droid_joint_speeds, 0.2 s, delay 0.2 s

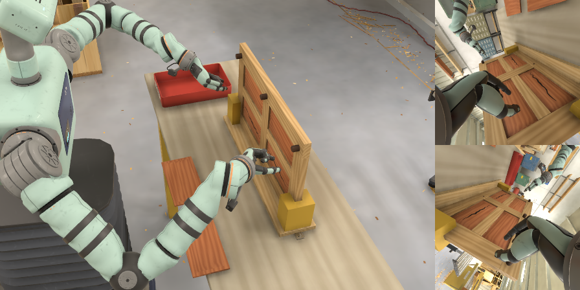R joints 37 36 -9 103 85 -65 -74, 588 -165 251, 90 13 -41, -14 99 0, 16, tips 12 19 105, 12 59 106, 5 37 63. L joints 43 80 -45 124 48 -32 -15, 518 229 227, 86 12 -50, -14 99 0, 15, tips 13 -20 104, 13 -59 105, 5 -37 63. Torso joints 307. Base. Camera 335 -989 1075, 10 74 -67, 99 -14 0

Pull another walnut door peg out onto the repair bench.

[0.04, -0.08, 0.03, -0.05, -0.10, 0.15, -0.20, 0.80, 0.000, 0.000, 0.000, 0.000, 0.000, 0.000, 0.000, 0.000, 0.000, -0.27, 0.13, 0.36, -0.22, -0.41, 0.48, -0.10, 0.80, 0.000, 0.000, 0.000, 0.000, 0.000, 0.000, 0.000, 0.000, 0.000, 0.000, 0.000, 0.000, 0.00]
